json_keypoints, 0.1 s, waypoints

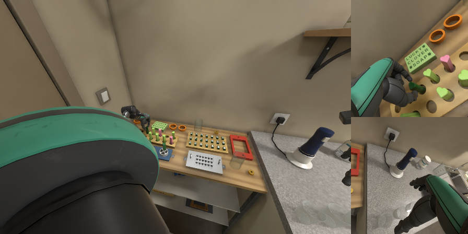R 562 -92 300, 0 0 -100, 100 0 0, 96, tips 15 -12 123, 21 106 124, 4 106 125, -13 107 122, -28 104 102. L 309 707 77, 0 0 -100, -88 -47 0, 14, tips 15 -26 124, 15 -66 126, 7 -44 74, -10 -40 66, -22 -39 59. Base. Head 51 34. Camera 59 69 612, 52 64 -57, 78 -63 -1
{"right": {"points": [561.9, -92.2, 420.0, 503.9, -92.3, 300.1, 619.9, -92.3, 300.0], "thumb": [14.9, -12.0, 123.1], "index": [21.1, 105.6, 124.2], "middle": [3.9, 106.3, 125.3], "ring": [-12.5, 106.7, 121.6], "little": [-28.2, 104.4, 102.2]}, "left": {"points": [308.8, 706.6, 196.7, 293.9, 699.3, 76.6, 323.7, 715.1, 76.7], "thumb": [15.0, -25.9, 124.4], "index": [15.2, -65.7, 125.7], "middle": [6.7, -43.5, 73.6], "ring": [-10.1, -40.2, 66.0], "little": [-21.7, -39.1, 59.2]}, "base": [0.0, 0.0, 0.000], "head": [0.888, 0.599]}

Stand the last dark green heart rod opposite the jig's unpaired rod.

{"right": {"points": [562.0, -92.5, 419.5, 504.0, -92.5, 299.6, 620.0, -92.5, 299.5]}, "left": {"points": [308.4, 705.7, 196.2, 296.3, 700.2, 76.2, 320.5, 713.3, 76.3], "thumb": [15.0, -29.9, 124.4], "index": [15.2, -59.7, 125.7], "middle": [6.6, -43.6, 73.7], "ring": [-10.2, -41.4, 65.0], "little": [-21.7, -39.4, 57.4]}, "head": [0.872, 0.603]}
